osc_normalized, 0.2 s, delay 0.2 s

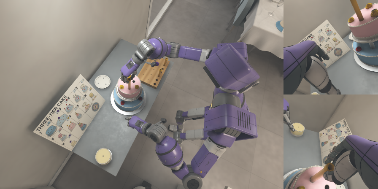R 566 -2 1076, 0 0 -100, 70 72 0, 16, tips 15 29 124, 24 60 125, 6 60 125, -10 43 56. L 476 221 974, 17 -6 -98, -92 35 -18, 70, tips 15 12 123, 15 -101 125, 6 -44 74, -10 -40 66. Base. Camera 455 477 1901, 2 -44 -90, -97 -22 8

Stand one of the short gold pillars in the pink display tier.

[-0.017, -0.009, -0.072, 0.000, 0.000, 0.000, 1.00, 0.007, 0.089, -0.044, -0.014, -0.045, -0.020, 0.001, -0.041, -0.022, 0.000, 0.000, 0.000, 0.000, 0.000, 0.000, 0.000, 0.000, 0.000, -0.46, 0.000, 0.000, 0.000, 0.000, 0.000, 0.000, 0.000, 0.000, 0.000, 0.000, 0.000, 0.000, 0.000, 0.000, 0.000]
